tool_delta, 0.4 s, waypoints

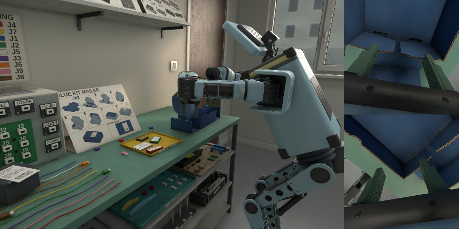R 260 324 1481, -1 100 -2, -40 1 92, 60. L 109 356 1336, 1 100 0, 81 -1 -58, 75. Base. Camera 441, 0 26 97, 100 0 0

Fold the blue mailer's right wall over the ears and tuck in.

R474551500502501559529 L499499507499500500501 B500500500
